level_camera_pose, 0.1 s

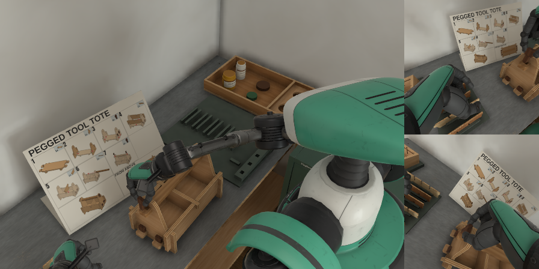R -160 896 671, -6 99 -11, -82 1 57, 8, tips 19 30 124, 18 61 125, 6 45 62, -10 42 56, -22 41 51. L -269 937 517, 38 86 33, 65 0 -76, 20, tips 15 -22 124, 15 -71 125, 6 -44 74, -10 -40 66, -21 -39 60. Base. Camera 1131, 0 70 71, 100 0 0
R460724418494599489418501557008t500500500i500500500m500500500r500500500l500500500 L433734379538586533565500424020t500500500i500500500m500500500r500500500l500500500 B500500500

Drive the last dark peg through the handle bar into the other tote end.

R460724418494599489418501557000t502520493i502481492 Lm500501500l501500499
